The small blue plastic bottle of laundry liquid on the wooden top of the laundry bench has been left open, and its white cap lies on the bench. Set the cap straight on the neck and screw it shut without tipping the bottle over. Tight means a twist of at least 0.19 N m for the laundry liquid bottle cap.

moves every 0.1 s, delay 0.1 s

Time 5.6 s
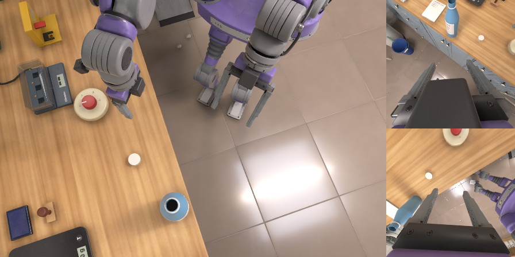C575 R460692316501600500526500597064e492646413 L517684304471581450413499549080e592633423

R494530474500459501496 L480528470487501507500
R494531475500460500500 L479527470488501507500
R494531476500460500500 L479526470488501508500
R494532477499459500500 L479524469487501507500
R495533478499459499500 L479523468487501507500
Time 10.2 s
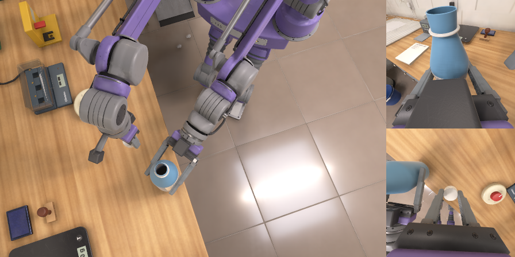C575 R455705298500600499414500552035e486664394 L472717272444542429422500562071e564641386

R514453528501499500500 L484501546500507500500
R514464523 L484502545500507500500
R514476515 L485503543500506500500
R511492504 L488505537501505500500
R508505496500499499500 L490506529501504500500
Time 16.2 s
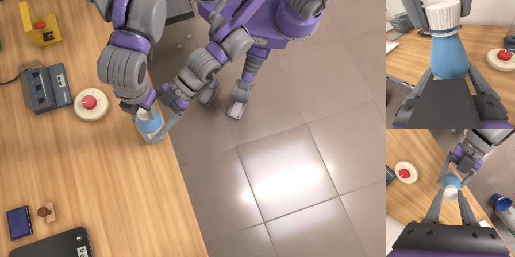C575 R466694311500600500588500452035e493649409 L461721307432542440433500575071e568637396

R501501500500545499500
R501501500499546499500
R500501500499546499500
R500501499500545499500 L500499500
R500501499500544499500
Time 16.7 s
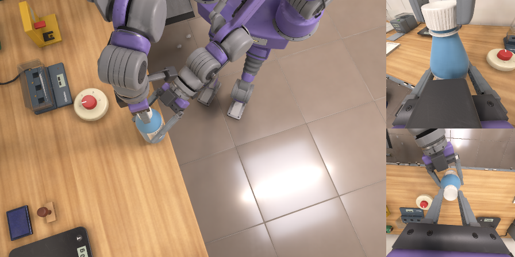C575 R466694312500600500520500402035e493648409 L461721307432542440433500575071e568637396

R500501500499541500500
R500501500499534500500
R500500500499527499500
R500501499499519499500
R500501500500513500500
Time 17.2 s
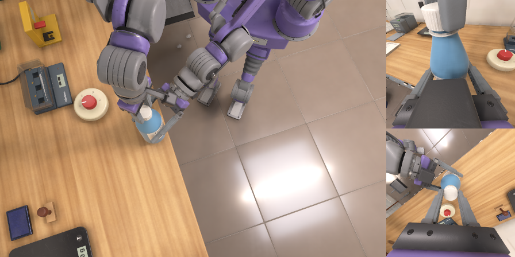C575 R466694311500600500456500410035e493649409 L461721307432542440433500575071e568637396

R500501500500510500500
R500501500499508500500
R500501500499507500500
R500501500500506500500
R500501499500504500500
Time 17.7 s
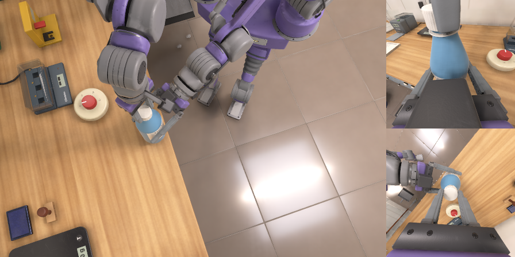C575 R466694312500600500441500419035e493648409 L461721307432542440434500575071e568637396

hold
hold
R500501500499507500500
R500501500499515500500
R500501500500515500500
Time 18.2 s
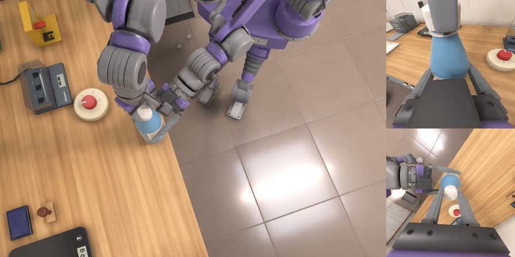C575 R466694311500600500434500425035e493649409 L460721307432542440434500575071e568637396

R500501499500513500500
R500501499499510500500
R501501500499508500500
hold
hold
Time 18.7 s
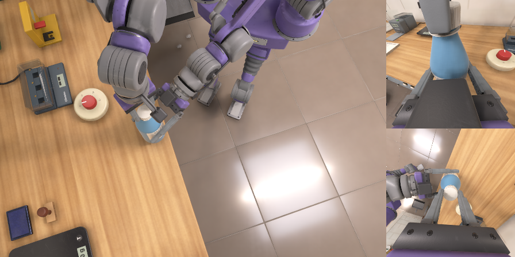C575 R466694312500600500420500439035e493648409 L460721307432542440434499575071e568637396

R500501499
hold
R500501499500501499500
R500501500500505499500
R501501500499508500500
R501501500499508500500
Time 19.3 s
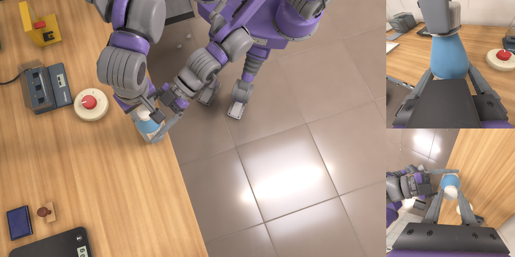C575 R466694311500600500419500442035e493649409 L460721307432542440434499575071e568637396

R501501499500508500500
hold
hold
hold
R500501500499505499500
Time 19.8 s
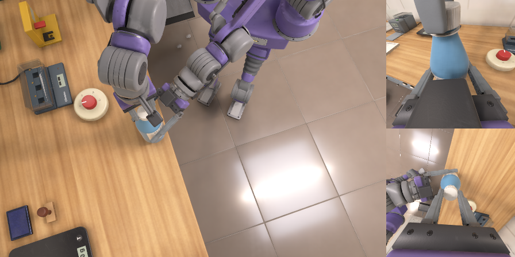C575 R466694311500600500414500450035e493649409 L460721307431542441434499575071e568637396

R500501500499508499500
R500501499500509500500
R501501499500508500500
R501501500500506500500
hold
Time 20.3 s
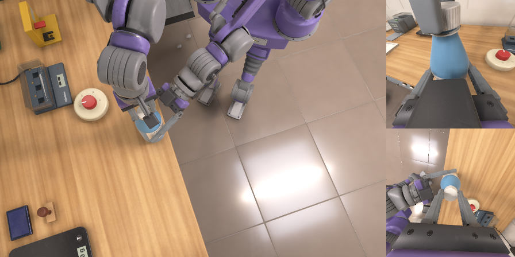C575 R466694311500600500409500459035e493648409 L460721307431542441434499576071e568637396

hold
R500501500500501500518
hold
hold
hold
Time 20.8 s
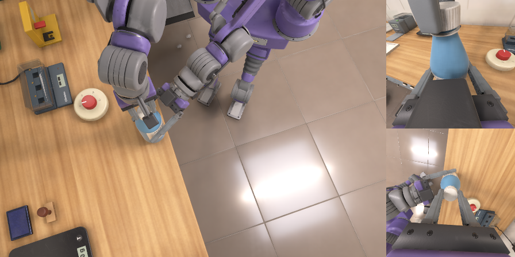C575 R466694311500600500408500460035e493648409 L460721307431542440434499575071e568637396

hold
hold
hold
hold
R500494501500500500507
R500487503500500500514
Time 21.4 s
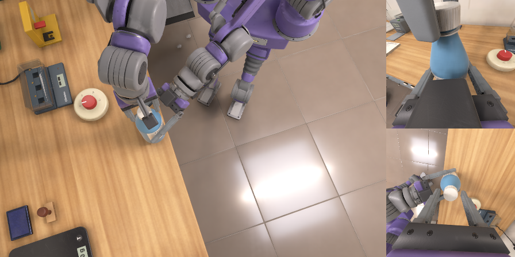C575 R466694311500600500408500461053e493648409 L461721307432542440433500575071e568637396

R498480508
R497474515500500500512
R496474524 L502496496500499500500
R495478530500500500507 L504493488500498500500
R495483533 L508492476500497500500
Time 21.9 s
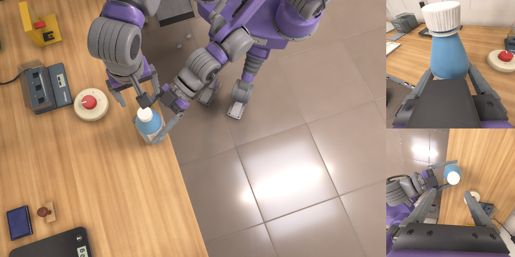C575 R464682320500600500408500462079e493646413 L461720305433542439433500574071e568637396

R494487534 L512493465500495500500
R494490532 L514494458500494500500
R495492528 L515496456499494500500
R497495520 L516498455499493500500
R499498512 L516499455500493500500
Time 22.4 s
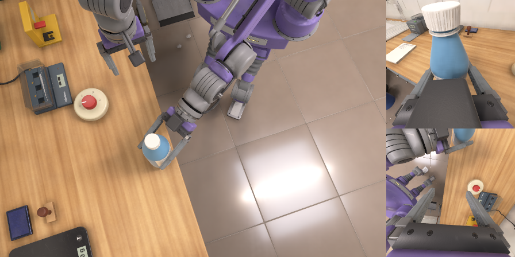C575 R461676337500600499408500461080e496638429 L468717285439542433426500567071e567639391

R499499505 L516500455500494500500
L515501456500494500500
L515502457500494500500
L515503459500494499500
L513504465500495499500
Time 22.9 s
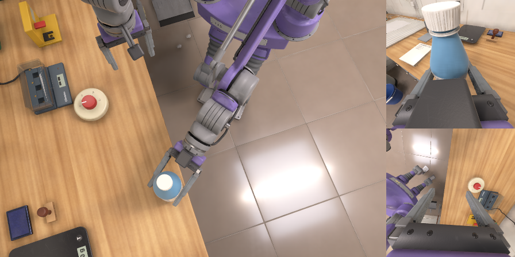C575 R461676339500600500408500461080e497637431 L476718260447542426419500558071e563644381

L509505473500496500500
L506506483499497500500
L503505492499498500500
L502503497
hold
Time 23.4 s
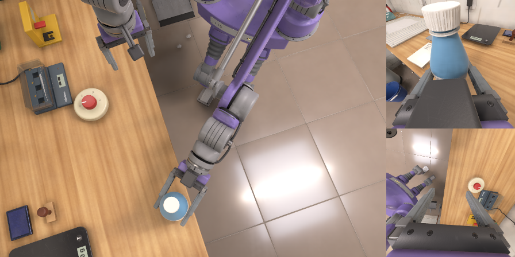C575 R461676338500600500408500461080e497637431 L480721249452542423415501553071e560649375

hold
L500500500500500500510
hold
hold
hold
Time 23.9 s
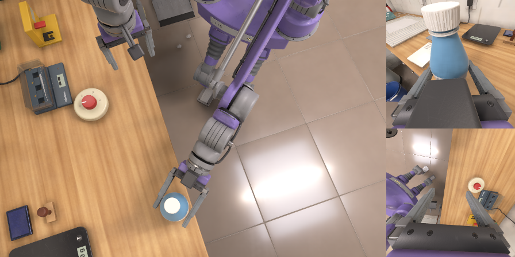C575 R461676339500600500408500461080e497637431 L480721249452542423415500553080e560649374

L500500501
L502498504
L505496508
L510492516
L514488523
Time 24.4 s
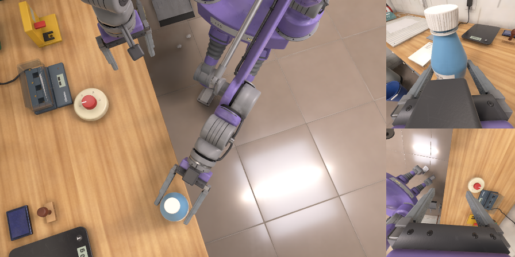C575 R461676338500600500408500461080e497637431 L482720252452542423415500553080e561648376

L518484528
L520482531
L520483532
L518484530
L513488522
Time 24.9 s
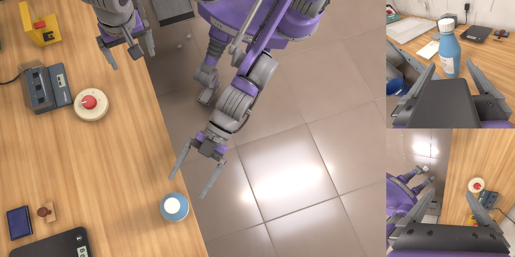C575 R461676339500600500408500461080e497637431 L492711268452542423415500553080e571638390

L508493513
L504497506
L501499501
hold
hold
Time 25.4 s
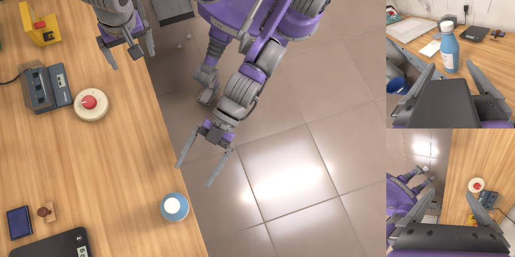C575 R461676339500600500408500461080e497637431 L495708273452542423415500553080e575635398

hold
hold
hold
hold
hold
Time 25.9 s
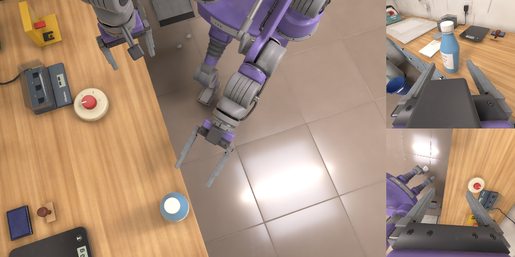C575 R461676339500600500408500461080e497637431 L495708273452542423415500553080e575635398

done
